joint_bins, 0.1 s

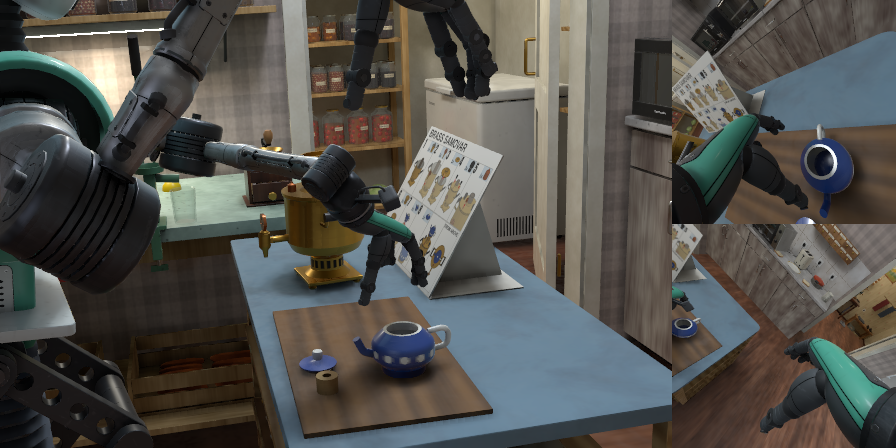R joints 0 82 57 106 89 -104 10, 366 -470 468, 1 0 -100, 100 1 1, 96, tips 15 -12 123, 21 106 124, 4 106 125, -13 107 122, -28 104 102. L joints 77 2 -85 77 35 -91 91, 537 -92 127, -1 0 -100, -96 -30 1, 96, tips 15 12 123, 24 -106 124, 7 -106 125, -10 -40 66, -21 -39 59. Torso joints 264. Base. Camera -4 -1128 546, 39 88 -26, 91 -41 -5

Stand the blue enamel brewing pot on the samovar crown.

128 128 128 128 128 128 128 255 128 128 128 128 128 128 128 128 128 128 128 128 128 128 128 125 119 127 117 126 129 131 255 128 128 128 128 128 128 128 128 128 128 128 128 128 128 128 128 128 128 128
